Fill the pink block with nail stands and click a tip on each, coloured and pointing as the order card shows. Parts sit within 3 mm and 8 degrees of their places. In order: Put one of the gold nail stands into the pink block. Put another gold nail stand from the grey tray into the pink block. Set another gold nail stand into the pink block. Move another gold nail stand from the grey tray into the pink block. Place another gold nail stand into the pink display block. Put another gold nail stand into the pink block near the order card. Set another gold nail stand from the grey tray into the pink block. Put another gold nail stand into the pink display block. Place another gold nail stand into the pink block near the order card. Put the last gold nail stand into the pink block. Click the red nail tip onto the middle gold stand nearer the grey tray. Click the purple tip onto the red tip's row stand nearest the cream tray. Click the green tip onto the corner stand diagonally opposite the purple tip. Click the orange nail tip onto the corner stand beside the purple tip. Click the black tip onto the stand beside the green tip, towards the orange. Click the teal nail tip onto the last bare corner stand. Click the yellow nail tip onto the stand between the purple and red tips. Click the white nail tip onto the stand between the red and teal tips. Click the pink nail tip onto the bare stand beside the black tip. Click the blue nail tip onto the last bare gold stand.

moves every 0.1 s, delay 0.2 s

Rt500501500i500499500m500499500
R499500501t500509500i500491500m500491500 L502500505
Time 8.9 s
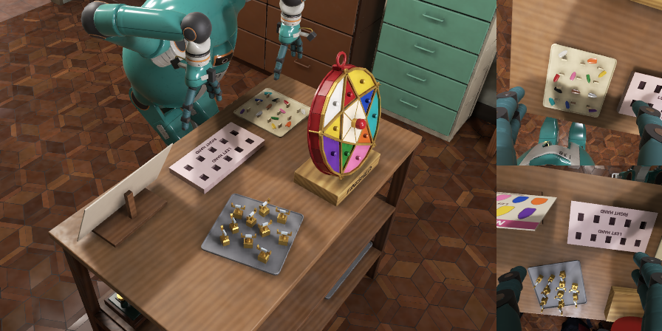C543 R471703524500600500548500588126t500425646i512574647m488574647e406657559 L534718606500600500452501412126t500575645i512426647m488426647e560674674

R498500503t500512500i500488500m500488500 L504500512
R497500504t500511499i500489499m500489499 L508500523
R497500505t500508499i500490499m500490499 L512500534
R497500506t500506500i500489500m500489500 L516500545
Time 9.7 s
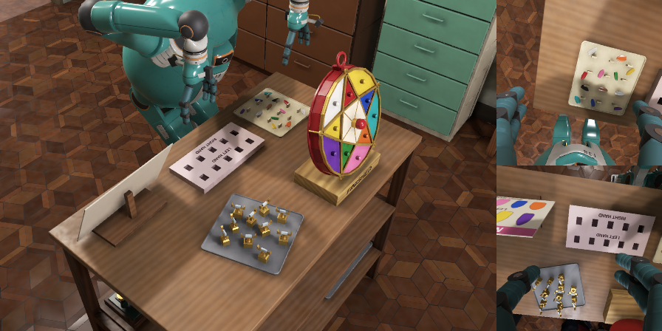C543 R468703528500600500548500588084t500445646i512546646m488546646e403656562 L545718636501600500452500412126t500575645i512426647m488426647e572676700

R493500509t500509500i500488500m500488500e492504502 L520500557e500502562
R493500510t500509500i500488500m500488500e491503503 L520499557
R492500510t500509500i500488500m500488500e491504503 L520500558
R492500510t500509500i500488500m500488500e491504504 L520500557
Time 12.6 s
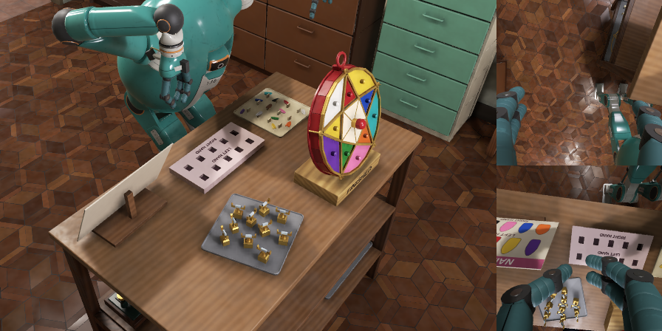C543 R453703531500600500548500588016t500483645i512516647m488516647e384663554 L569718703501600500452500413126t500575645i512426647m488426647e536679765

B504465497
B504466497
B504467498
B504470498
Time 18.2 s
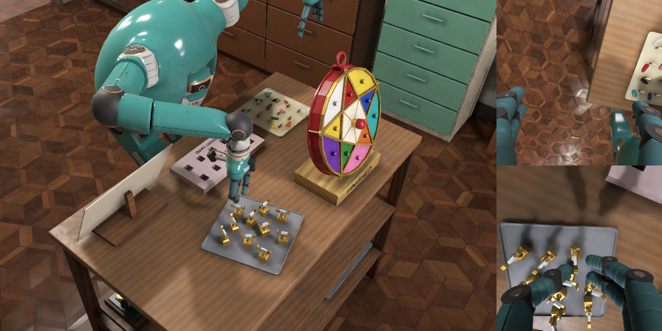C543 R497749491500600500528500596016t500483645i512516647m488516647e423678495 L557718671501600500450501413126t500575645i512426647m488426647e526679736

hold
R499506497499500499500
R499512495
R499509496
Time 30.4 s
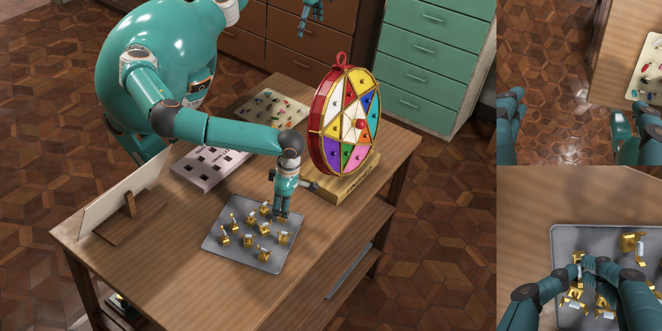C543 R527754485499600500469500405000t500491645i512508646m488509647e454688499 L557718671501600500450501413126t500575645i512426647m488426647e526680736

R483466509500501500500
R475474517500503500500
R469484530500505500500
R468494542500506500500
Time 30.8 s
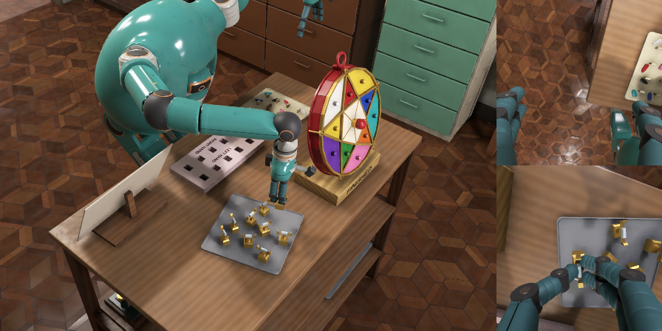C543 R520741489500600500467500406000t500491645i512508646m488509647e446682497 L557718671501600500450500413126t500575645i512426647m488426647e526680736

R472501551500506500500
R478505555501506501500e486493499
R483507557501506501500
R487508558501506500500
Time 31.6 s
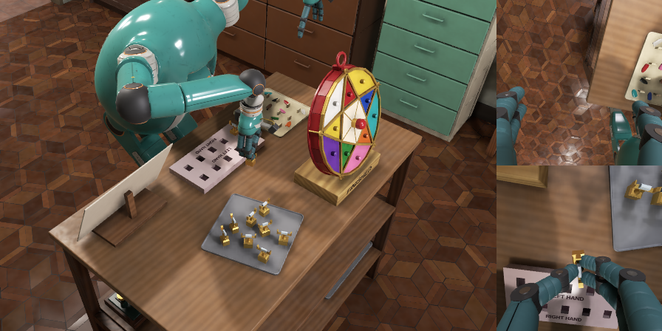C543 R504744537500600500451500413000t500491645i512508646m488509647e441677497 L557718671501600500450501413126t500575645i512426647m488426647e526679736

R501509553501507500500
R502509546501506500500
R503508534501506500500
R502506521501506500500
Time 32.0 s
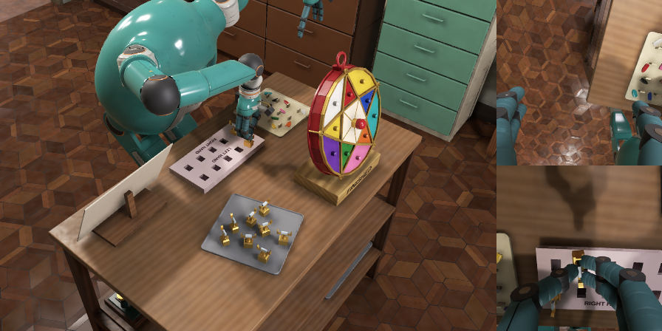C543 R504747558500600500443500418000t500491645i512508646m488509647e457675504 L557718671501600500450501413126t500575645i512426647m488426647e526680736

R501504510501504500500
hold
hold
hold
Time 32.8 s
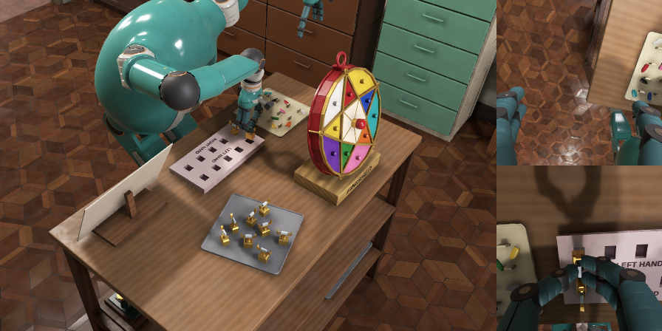C543 R505750566498600501437500422000t500491645i512508646m488509647e462676507 L557718671501600500450501413126t500575645i512426647m488426647e526680736

R500507500t500508497i500495499m500492497e503501502
R500506500e502499502
R500506500
R500506500t500505498i500496499m500494498
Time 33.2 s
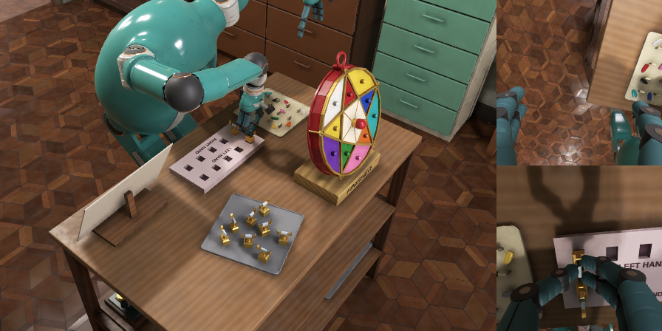C543 R505753566496600501436498423000t500491645i512509647m488508646e463677507 L557718671501600500450501413126t500575645i512426647m488426647e526679736

R500505500
hold
R500501500
Rt500506497i500496498m500494497
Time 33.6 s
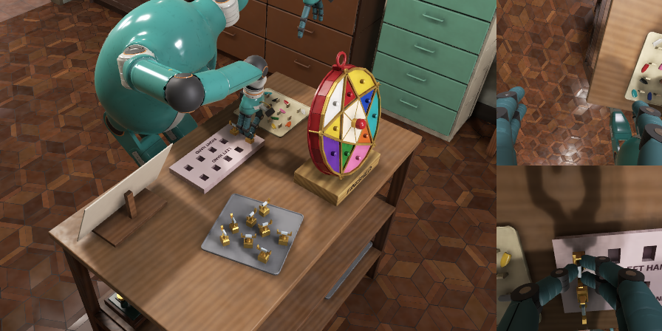C543 R505755566496600501436498423001t500491645i512509647m488508647e464677507 L557718671501600500450501413126t500575645i512426647m488426647e526679736

Rt500507497i500495498m500493497
R500501500500500501500t500505498i500496499m500495498
Rt500502500i500499500m500498500
Rt500499500i500501500m500501500
Rt500498500i500502500m500502500
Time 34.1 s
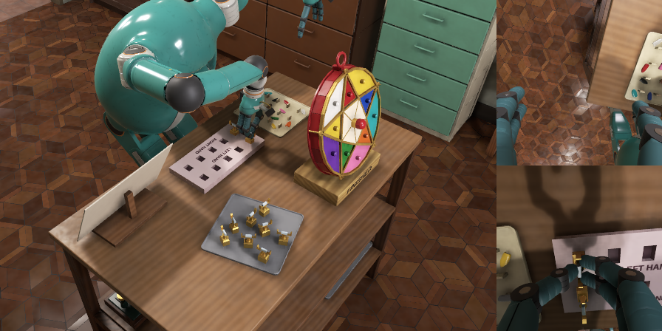C543 R505755566495600501436498423001t500490645i512509647m488509647e464678507 L557718671501600500450501413126t500575645i512426647m488426647e526679736

Rt500496500i500504500m500503500
Rt500495500i500505500m500504500
Rt500493500i500506500m500506500
hold
Rt500498500
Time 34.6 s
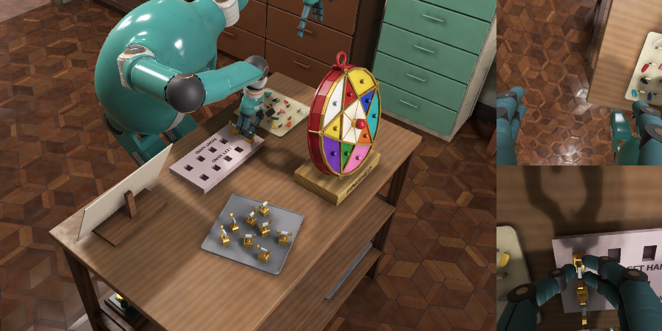C543 R505756566495600501436498423010t500486646i512513647m488512647e464678507 L557718671501600500450501413126t500575645i512426647m488426647e526679736

hold
R500499500
R500493499
R500485497
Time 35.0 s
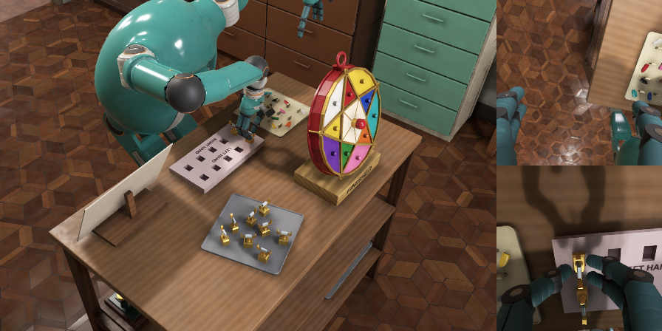C543 R505755566495600501436498423017t500483645i512517647m488516647e464678507 L557718671501600500450501413126t500575645i512426647m488426647e526679736

R500475490500499499500
R499469480
R499471465499498500500
R500477451499497500500
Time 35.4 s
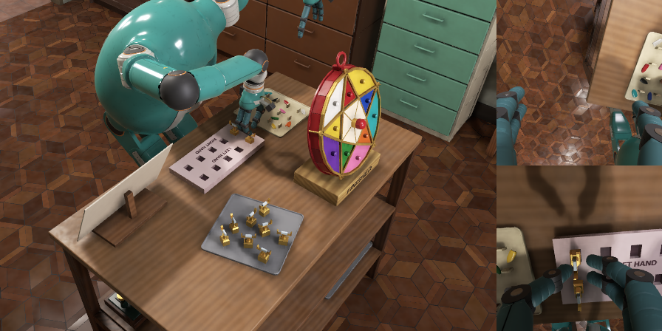C543 R505744559496600501437498423017t500483645i512517647m488516647e458674505 L557718671501600500450500413126t500575645i512426647m488426647e526679736

R501485443500497500500e463502484
R502493439500497500500e465504486
R503499439500498499500e471507489
R503503439500498499500e475508491
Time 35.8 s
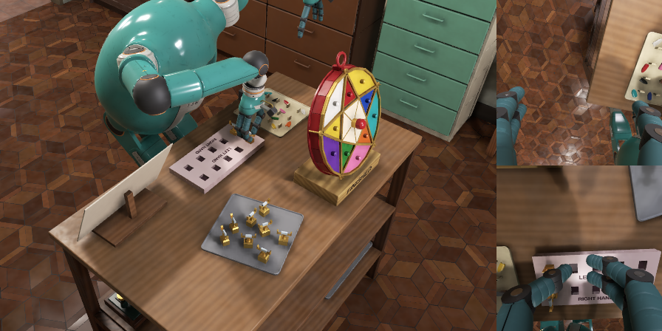C543 R505738534497600501440499420017t500483645i512517647m488516647e443675499 L557718671501600500450500413126t500575645i512426647m488426647e526679736

R504505439499497500500
R505506439499497500500
R505509439499498499500
R506510440499498499500
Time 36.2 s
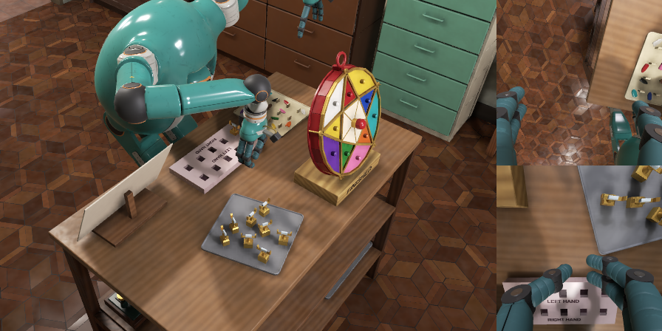C543 R507741507497600501443499418017t500483645i512517647m488516647e434679496 L557718671501600500450500413126t500575645i512426647m488426647e526680736

R507510440500497499500
R508511440500497499500e510506500
R508512441499497499500e516507501
R509512442499497499500
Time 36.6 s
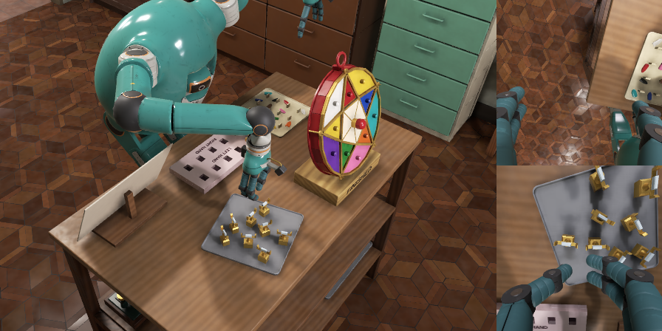C543 R509745480498600501446500416017t500483645i512517647m488516647e436683495 L557718671501600500450501413126t500575645i512426647m488426647e526679736

R509513446499497499500
R510511451
R509509463500498499500
R507507475500498499500
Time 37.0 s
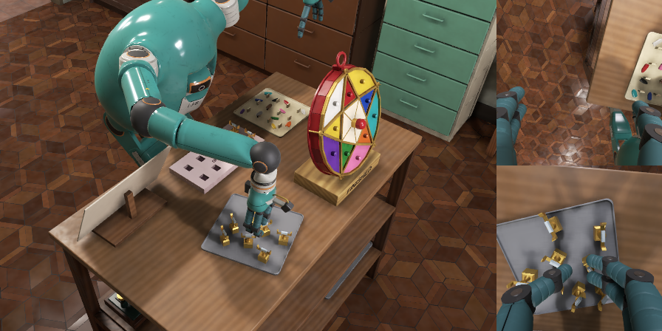C543 R512750459499600501449500414017t500483645i512517647m488516647e447689496 L557718671501600500450501413126t500575645i512426647m488426647e526680736

R504503488
R502501497499499500500
R501500500
hold
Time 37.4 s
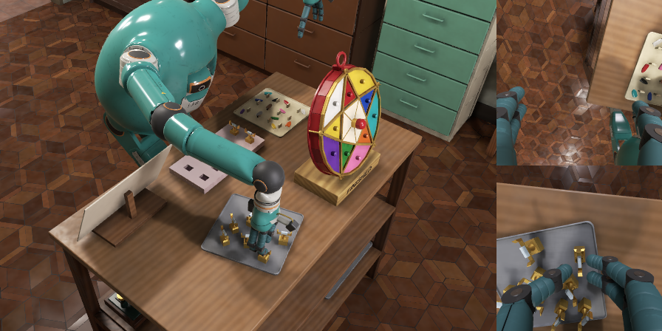C543 R513752452499600501451500413017t500483645i512517647m488516647e455693498 L557718671501600500450501413126t500575645i512426647m488426647e526680736

Rt500504500i500495500m500495500
R500505500t500505500i500494500m500494500
R501511499t500505500i500494500m500494500
R501513499500499500500t500505500i500494500m500494500
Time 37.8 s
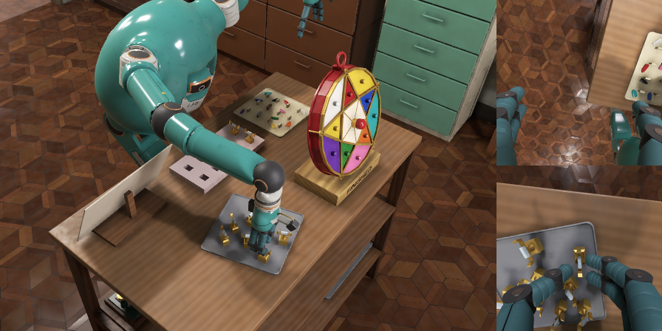C543 R513753452499600500451500413009t500486645i512513647m488512647e455693498 L557718671501600500450500413126t500575645i512426647m488426647e526680736

R501511500t500505500i500494500m500494500
R500507500t500505500i500494500m500494500
Rt500502499i500498499m500498499
Rt500505497i500496497m500496497
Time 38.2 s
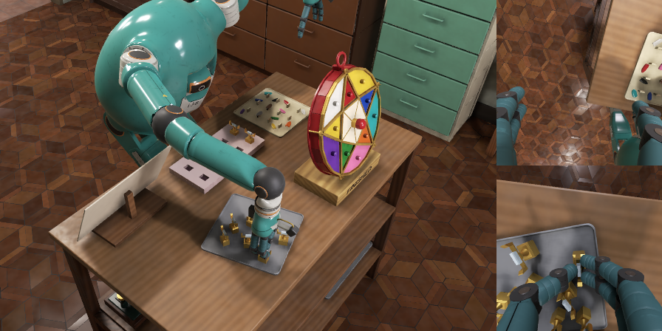C543 R513757452499600500452500413001t500490646i512508648m488508648e455695498 L557718671501600500450501413126t500575645i512426647m488426647e526680736

Rt500508495i500494496m500494496
Rt500509496m500493497
hold
hold
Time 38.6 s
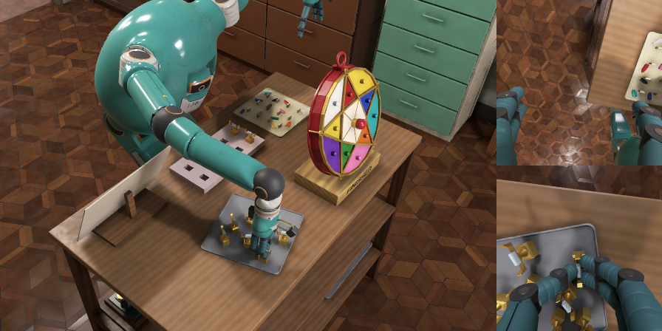C543 R513757452499600500452500413000t500490645i512508646m488508647e455695498 L557718671501600500450501413126t500575645i512426647m488426647e526680736

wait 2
R500499501
R500494501
R500486502500501500500
R498475508
R496469516500501500500
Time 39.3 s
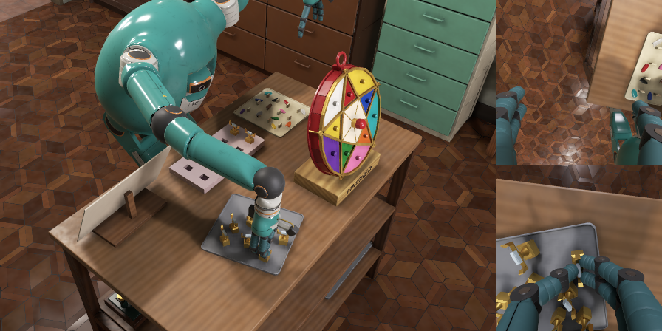C543 R514754453499600500451500413000t500491645i512508646m488508647e455694498 L557718671501600500450501413126t500575645i512426647m488426647e526680736

R494468529500502500500
R493471541500502500500
R491477550500502500500
R490484555500502500500e472484497
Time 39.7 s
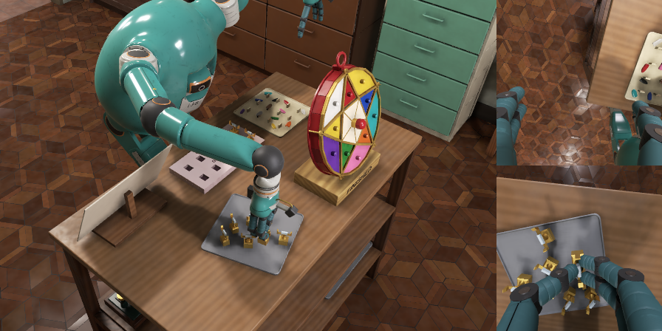C543 R511741465500600500449500414000t500491645i512508646m488508647e444685496 L557718671501600500450500413126t500575645i512426647m488426647e526680736

R489491558501502500500e475486499
R490496559501503500500
R490500558501503501500
R490501558501502501500
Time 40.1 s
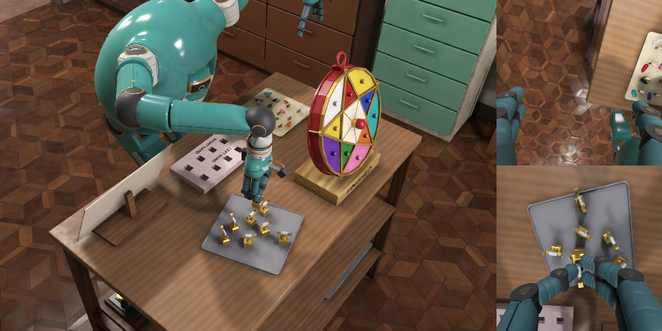C543 R507736490500600500446500416000t500491645i512508646m488508647e432679495 L557718671501600500450500413126t500575645i512426647m488426647e526680736

R490504558501502500500
R489507559501502500500
R490509558501502500500
R490510558501503500500e512494504
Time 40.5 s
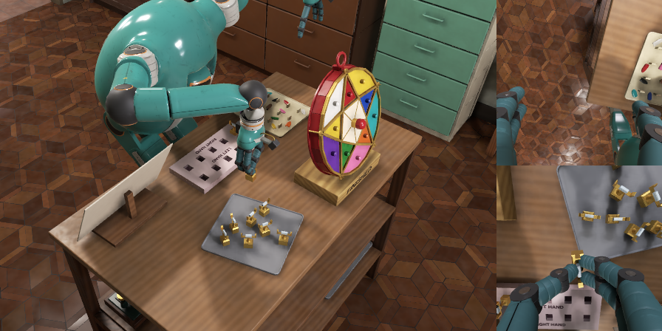C543 R503738515500600500443500418000t500491645i512508646m488508647e431678496 L557718671501600500450501413126t500575645i512426647m488426647e526680736

R490512557501503500500e518493506
R490514556501502501500e523495506
R492515550501502500500
R493515542501502500500
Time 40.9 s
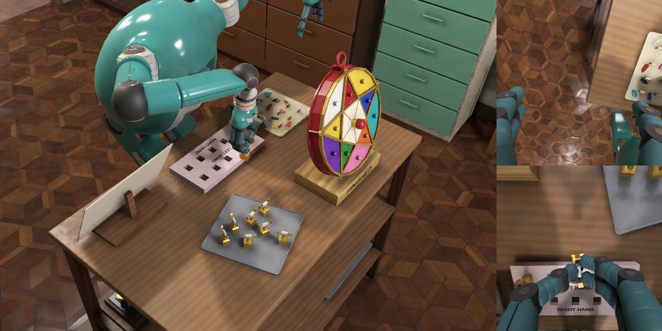C543 R499743541500600500440500420000t500491645i512508646m488508647e438675498 L557718671501600500450501413126t500575645i512426647m488426647e526679736

R495514530501502500500
R497512518500502500500i500495499m500492497
R498507508
hold
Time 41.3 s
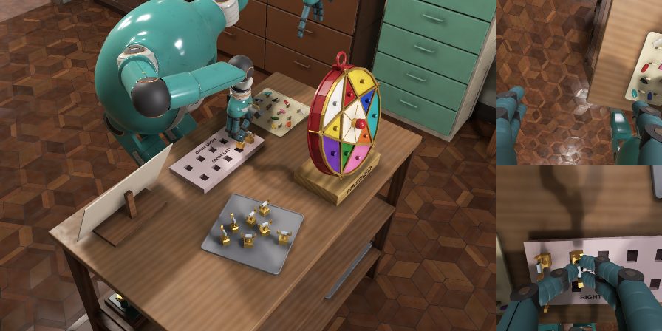C543 R497748554500600500438500421000t500491645i512508646m488508647e447676500 L557718671501600500450501413126t500575645i512426647m488426647e526679736

R500500500501500500500
hold
hold
R500503500497501502500
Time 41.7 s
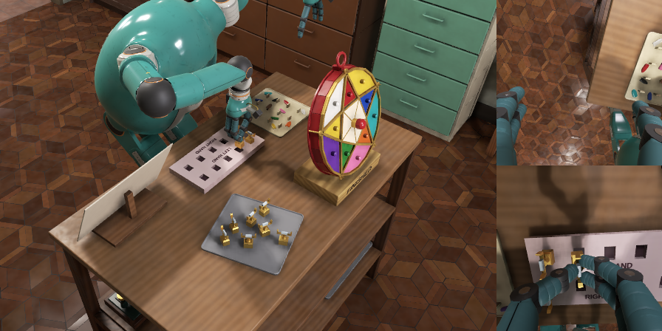C543 R497750555500600501438500422000t500491645i512508647m488508647e448676500 L557718671501600500450501413126t500575645i512426647m488426647e526679736

R500506501494503504500
R501507501495502503500
R501507500
R500507500
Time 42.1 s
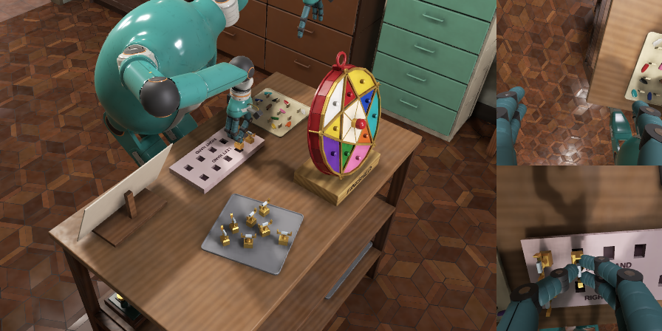C543 R497752555496600495436494423000t500491645i512508647m488508647e453676502 L557718671501600500450501413126t500575645i512426647m488426647e526679736

R499506500
R500505500
R500505500
hold
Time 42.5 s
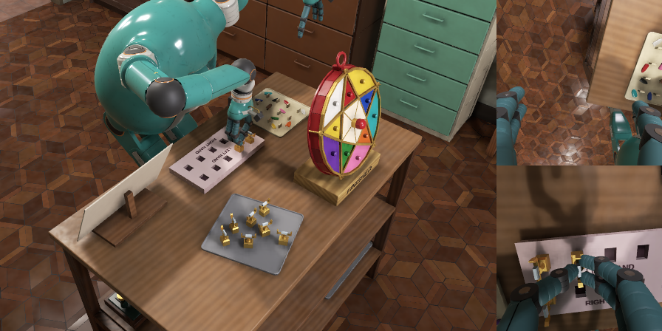C543 R496754555496600495436493423000t500491645i512508647m488508647e453677502 L557718671501600500450501413126t500575645i512426647m488426647e526679736

R500501500
hold
hold
Rt500504498i500497498m500496498
Rt500501500i500499500m500499500
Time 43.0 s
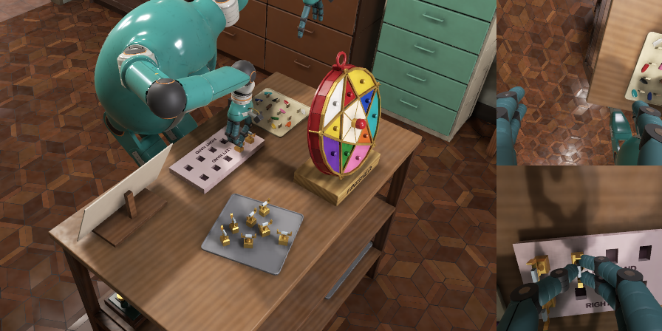C543 R497755555496600495436493423000t500491645i512508647m488508647e454678502 L557718671501600500450500413126t500575645i512426647m488426647e526679736

Rt500499500i500501500m500501500
Rt500497500i500503500m500503500
Rt500496500i500504500m500504500
Rt500493500i500509500m500508500
Rt500492500i500507500m500506500
